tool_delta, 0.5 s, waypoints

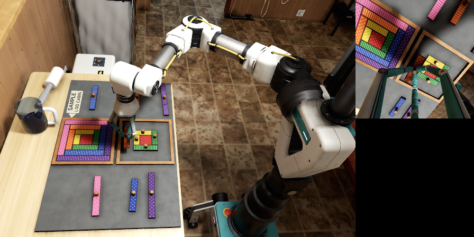R -94 879 634, -1 100 -1, 100 1 7, 9, tips 0 -12 199, 9 5 200, -9 6 200. Base. Camera 953, 9 77 64, 99 -11 0

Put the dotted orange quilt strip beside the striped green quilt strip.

R512509505499501500491t500504499i494496498m506496498 B500500500
